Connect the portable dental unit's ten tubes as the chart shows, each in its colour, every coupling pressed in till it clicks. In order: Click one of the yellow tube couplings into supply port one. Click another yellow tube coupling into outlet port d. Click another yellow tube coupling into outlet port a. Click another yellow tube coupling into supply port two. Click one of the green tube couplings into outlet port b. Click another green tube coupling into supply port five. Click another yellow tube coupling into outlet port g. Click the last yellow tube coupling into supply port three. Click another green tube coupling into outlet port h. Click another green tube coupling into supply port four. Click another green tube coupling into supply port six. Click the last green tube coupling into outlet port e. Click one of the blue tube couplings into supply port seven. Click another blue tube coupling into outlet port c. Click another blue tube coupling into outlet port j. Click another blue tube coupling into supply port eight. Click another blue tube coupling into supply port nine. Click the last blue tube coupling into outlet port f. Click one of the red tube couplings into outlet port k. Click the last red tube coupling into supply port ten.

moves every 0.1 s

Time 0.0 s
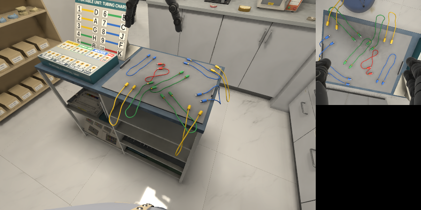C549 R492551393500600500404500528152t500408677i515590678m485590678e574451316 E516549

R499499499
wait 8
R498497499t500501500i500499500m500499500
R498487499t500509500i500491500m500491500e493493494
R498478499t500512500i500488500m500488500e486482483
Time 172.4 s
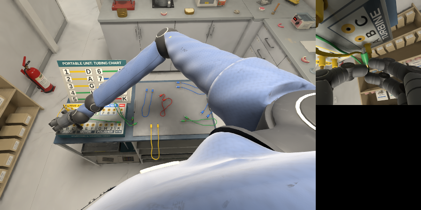C559 R354697346421559520458473413000t500487659i515509661m485504659e509600387 E475558

hold
R501500498t500506496i500493497m500498499
hold
Rt500508495
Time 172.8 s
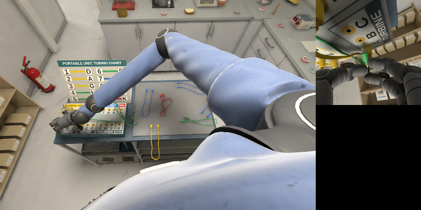C559 R355697346421559520458473413000t500487660i515508661m485503658e509600387 E475558

Ri500492496m500498499
R500502498e498499500
R502507498t500509494m500497498
R502508498
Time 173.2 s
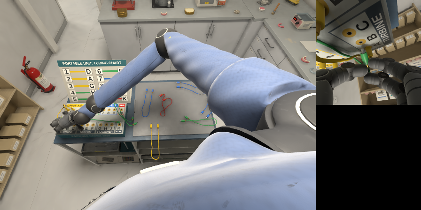C559 R355698345421559520458473413000t500488660i515509661m485502658e509600387 E475558

R501507498t500510494i500490495m500497498
R500506498
R499506498t500511493m500497498
R500504499
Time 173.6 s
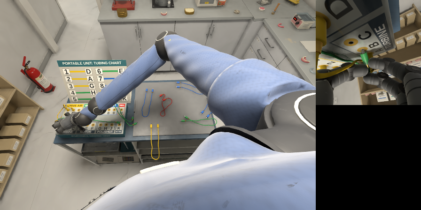C559 R355702345421559520458473413000t500488660i515509661m485501658e509602386 E475558

R501502499t500512492i500488494m500496498
R504501498
R506499497
R509498497t500513491i500487493m500495497
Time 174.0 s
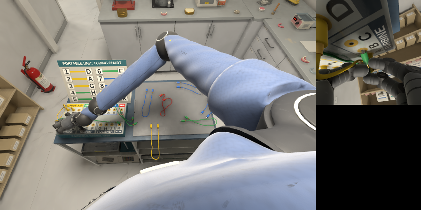C559 R356701345421558520458473413000t500490659i515509662m485500657e510602387 E475558

R511499496e506497503
R511500496e506497503
R511501497e506499502
R508501498i500485491m500495497
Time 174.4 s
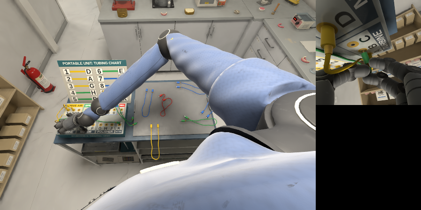C559 R360700344421558520458472413000t500491658i515510662m485500657e512601388 E475558

hold
hold
Rt500511493
R502502502
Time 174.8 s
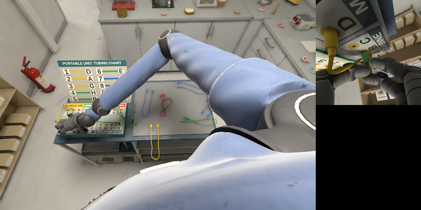C559 R361700343421558519458472413000t500492658i515510662m485500657e512601388 E475558

R502503504i500485491
R502505505
R501507504t500510493
R501509503
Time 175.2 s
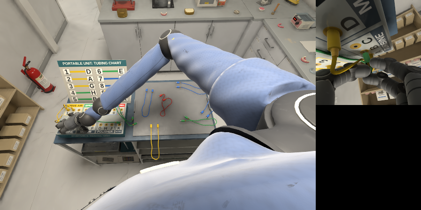C559 R360701345421558519458472414000t500492658i515512662m485500657e512602388 E475558

R501511503
R501512503i500483492m500495498
hold
hold
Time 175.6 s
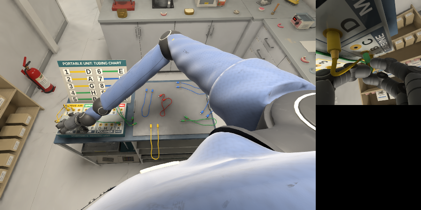C559 R360701345421558519458471414000t500493657i515512662m485500657e512602388 E475558

R500510505
R499510507
hold
R500511505
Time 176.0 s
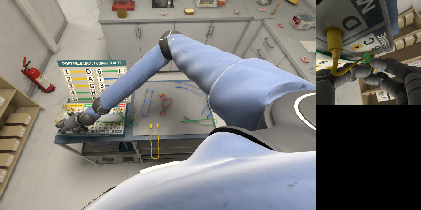C559 R360702346421559519458472414000t500493657i515513662m485500657e512602388 E475558

hold
R502508503
hold
hold
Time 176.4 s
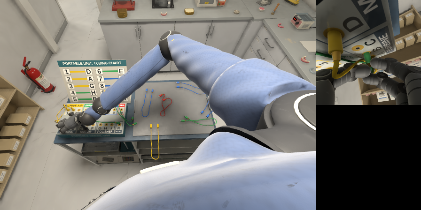C559 R360702346421559519458471414000t500493657i515513662m485500657e512603388 E475558

R502505503t500507495i500485493m500498499
R502502503t500498498i500495496m500508501
R501500503t500487502i500506498m500515502
R501499502t500484501i500509498m500521503e499496501
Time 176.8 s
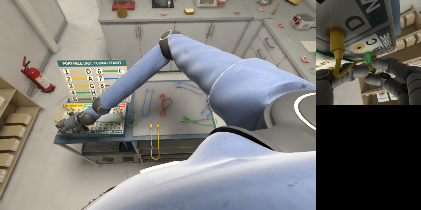C559 R360702346422559519458472414003t500487658i515516661m485507657e513602388 E475558

R502497501t500486502i500509499m500522504
R503494498i500507499m500518503
R507489496i500503500m500514502
R510484495i500501500m500505501
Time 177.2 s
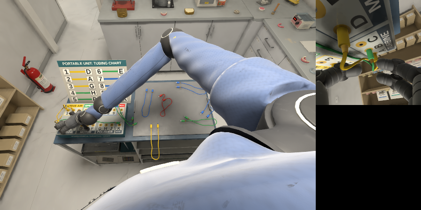C559 R363699346421559520458473413028t500476659i515524660m485528661e514600389 E475558

R512481495i500498500m500497500
R512483496m500494499e510489507
R507490497i500499500
hold
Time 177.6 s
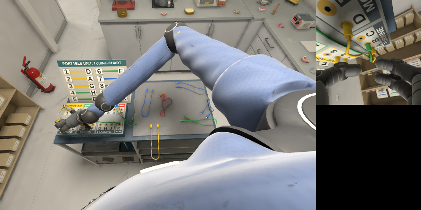C559 R367693345421559520458473413025t500476659i515523660m485523660e518596391 E475558

Rm500499500
hold
hold
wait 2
R500500498
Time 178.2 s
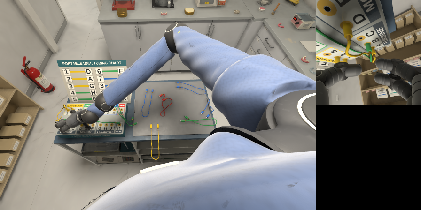C559 R367693345421559520458473413024t500476659i515523660m485523660e518596391 E475558

hold
hold
hold
R510493503500499497500t500501499i500499500m500499500
R522487507500497493500t500505498i500496499m500496499
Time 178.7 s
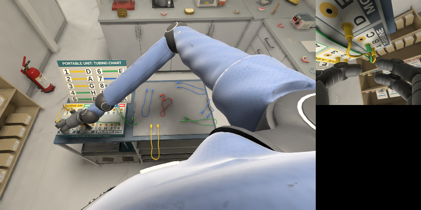C559 R369693345422560519458474413024t500476659i515523660m485523660e520595392 E475558

R530488507500495487500t500501500i500499500m500499500e514466514
R535490504500492482500t500505498i500496498m500496498e503456513
R540493504499490477500t500501501i500499501m500498501e497451512
R548498503498487472500t500502499i500498499m500498499e490448509
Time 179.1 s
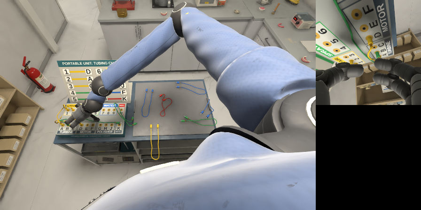C559 R384689348437577511463483409017t500480657i515519659m485519659e523578397 E475558

R555501502497485470500t500499501i500500501m500500501e486447506
R557502501496485469500e481451503
R554504500494484470500t500499501e478463499
R549507500493485472500e477474497
